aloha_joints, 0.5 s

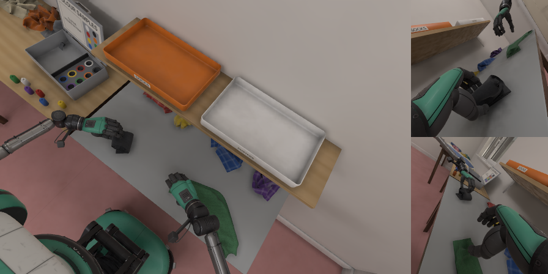R joints 72 68 -81 123 100 -29 -32, 430 -75 123, 12 32 -94, 32 88 34, 60, tips 15 9 124, 21 84 125, 4 85 125, -13 85 122, -28 86 110. L joints -2 56 -3 92 135 -53 -93, 465 289 38, 32 -52 -80, -42 68 -61, 41, tips 15 -18 124, 20 -75 124, 4 -74 125, -12 -72 121, -28 -74 109. Torso joints 223. Base. Camera 322 -179 978, 38 15 -91, 58 -81 11
[-0.027, 0.985, -0.060, 1.605, 2.354, -0.927, -1.625, 0.43, 0.015, -0.018, 0.124, 0.020, -0.075, 0.124, 0.004, -0.074, 0.125, -0.012, -0.072, 0.121, -0.028, -0.074, 0.109, 1.255, 1.192, -1.407, 2.140, 1.743, -0.504, -0.563, 0.62, 0.015, 0.009, 0.124, 0.021, 0.084, 0.125, 0.004, 0.085, 0.125, -0.013, 0.085, 0.122, -0.028, 0.086, 0.110, 0.223, 0.000, 0.000, 0.000]

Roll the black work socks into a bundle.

[-0.010, 1.106, -0.123, 1.671, 2.283, -0.846, -1.492, 0.38, 0.015, -0.021, 0.124, 0.021, -0.073, 0.126, 0.004, -0.072, 0.126, -0.012, -0.073, 0.121, -0.028, -0.074, 0.109, 1.253, 1.191, -1.408, 2.138, 1.743, -0.503, -0.564, 0.63, 0.015, 0.009, 0.124, 0.021, 0.084, 0.125, 0.004, 0.085, 0.125, -0.013, 0.085, 0.122, -0.027, 0.086, 0.109, 0.224, 0.000, 0.000, 0.000]
